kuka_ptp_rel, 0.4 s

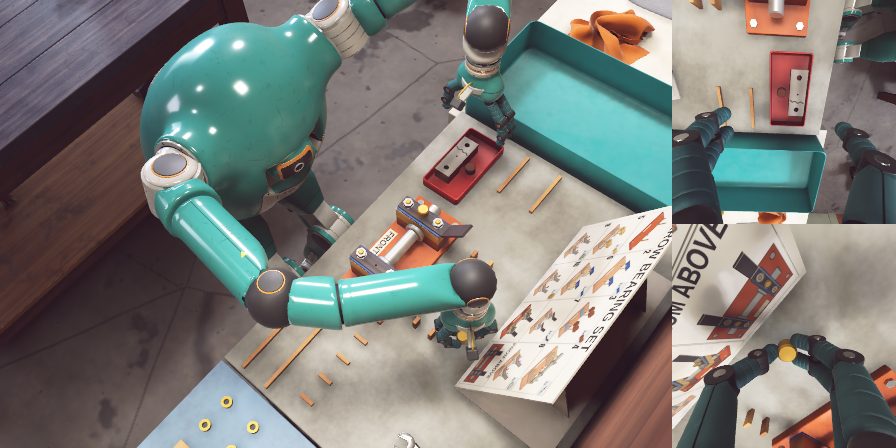R joints 122 43 -83 64 -80 88 5, 630 -90 41, 0 1 -100, -74 -68 -1, 12, tips 0 -14 145, 12 15 146, -12 15 146. L joints 138 87 -83 117 -62 97 -121, 421 236 175, -1 0 -100, -100 4 1, 115, tips 0 66 145, 12 -65 147, -12 -65 147. Torso joints 367. Base. Camera 816 -483 1209, -39 32 -86, 76 64 -11

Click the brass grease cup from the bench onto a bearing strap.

R: PTP_REL {A1 1.22, A2 0.10, A3 0.41, A4 -0.36, A5 0.55, A6 1.35, A7 -0.07}
R: GRIP(0.0)
L: PTP_REL {A1 0.02, A2 0.08, A3 0.02, A4 0.08, A5 0.02, A6 0.00, A7 0.01}
L: GRIP(115.1)
